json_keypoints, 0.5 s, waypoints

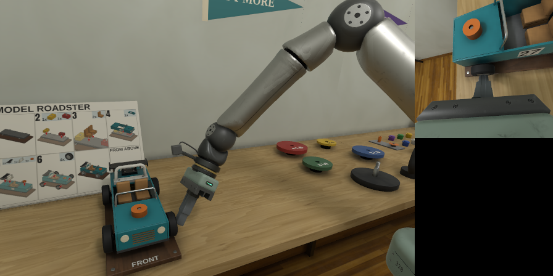R 610 -67 888, 36 45 -82, 48 -84 -25, 0. Base. Camera 504 402 1250, 10 -95 -31, -99 -11 3
{"arm": {"points": [566.3, -120.9, 986.1, 605.1, -58.6, 890.6, 614.7, -75.4, 885.6]}, "base": [0.0, 0.0, 0.000]}

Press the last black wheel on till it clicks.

{"arm": {"points": [579.1, -113.2, 986.3, 618.2, -50.7, 891.1, 628.0, -67.8, 886.0]}, "base": [-0.2, -0.1, -0.001]}
